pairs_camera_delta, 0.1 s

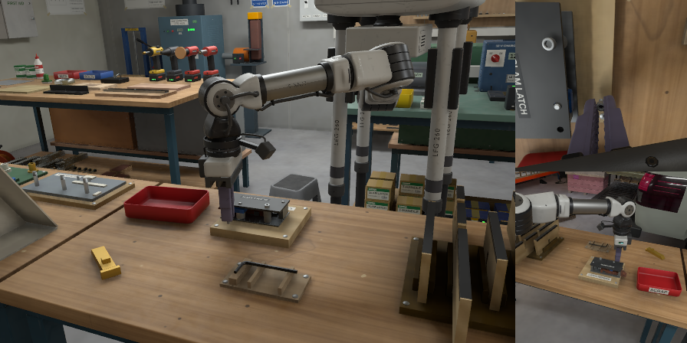R -57 80 850, 4 94 33, -15 33 -93, 8. Base. Camera 404, -4 -94 -33

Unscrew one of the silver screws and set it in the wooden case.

position x=+0 y=+6 z=+2 rotation rx=-0.2 ry=+0.0 rz=+0.1 grip=-3 | base forward=+0 left=+0 turn_left=+0.0
